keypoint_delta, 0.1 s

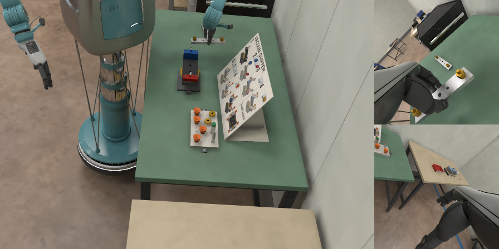R -442 1045 1198, 0 100 0, 58 0 -81, 96, tips 15 -12 123, 21 106 124, 4 106 125. L 198 1201 1712, 1 100 0, 8 0 -100, 26, tips 15 -25 125, 21 -66 126, 4 -67 125. Base. Camera 2198, 6 72 69, 100 -8 0

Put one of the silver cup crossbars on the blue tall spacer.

R500500500500500500500500500 L469471465496501516501501485t501491498i499505499m500503499 B500500500
